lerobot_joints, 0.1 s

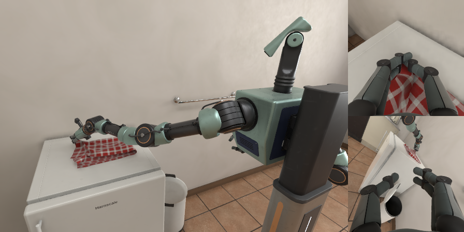R joints -41 9 140 86 -66 -32, 277 -32 923, 32 94 -12, 70 -15 70, 30, tips 0 -24 145, 12 23 147, -12 23 146. L joints 51 42 33 24 -38 93, 683 751 905, 66 46 -59, 59 -81 3, 0, tips 0 0 144, 12 5 144, -12 -1 147. Torso joints 642. Camera -395 687 1419, 83 -43 -35, -44 -90 4
{"right_j1.pos": -40.7, "right_j2.pos": 9.2, "right_j3.pos": 140.1, "right_j4.pos": 85.6, "right_j5.pos": -65.7, "right_j6.pos": -32.2, "right_grip.pos": 24, "right_thumb_x.pos": 0.0, "right_thumb_y.pos": -24.1, "right_thumb_z.pos": 145.5, "right_index_x.pos": 11.5, "right_index_y.pos": 23.2, "right_index_z.pos": 146.7, "right_middle_x.pos": -11.5, "right_middle_y.pos": 23.0, "right_middle_z.pos": 146.3, "left_j1.pos": 50.8, "left_j2.pos": 42.2, "left_j3.pos": 32.9, "left_j4.pos": 24.4, "left_j5.pos": -37.7, "left_j6.pos": 92.9, "left_grip.pos": 0, "left_thumb_x.pos": 0.0, "left_thumb_y.pos": 0.4, "left_thumb_z.pos": 143.9, "left_index_x.pos": 11.5, "left_index_y.pos": 4.9, "left_index_z.pos": 144.0, "left_middle_x.pos": -11.5, "left_middle_y.pos": -1.1, "left_middle_z.pos": 146.8, "t1.pos": 641.5}

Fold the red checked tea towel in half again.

{"right_j1.pos": -40.7, "right_j2.pos": 9.3, "right_j3.pos": 140.1, "right_j4.pos": 85.6, "right_j5.pos": -65.7, "right_j6.pos": -32.2, "right_grip.pos": 24, "right_thumb_x.pos": 0.0, "right_thumb_y.pos": -24.3, "right_thumb_z.pos": 145.9, "right_index_x.pos": 11.5, "right_index_y.pos": 24.0, "right_index_z.pos": 145.9, "right_middle_x.pos": -11.5, "right_middle_y.pos": 22.5, "right_middle_z.pos": 146.3, "left_j1.pos": 49.1, "left_j2.pos": 42.7, "left_j3.pos": 34.0, "left_j4.pos": 26.4, "left_j5.pos": -37.5, "left_j6.pos": 91.9, "left_grip.pos": 0, "left_thumb_x.pos": 0.0, "left_thumb_y.pos": -26.7, "left_thumb_z.pos": 123.7, "left_index_x.pos": 11.5, "left_index_y.pos": 23.5, "left_index_z.pos": 131.2, "left_middle_x.pos": -11.5, "left_middle_y.pos": 25.0, "left_middle_z.pos": 130.4, "t1.pos": 641.5}
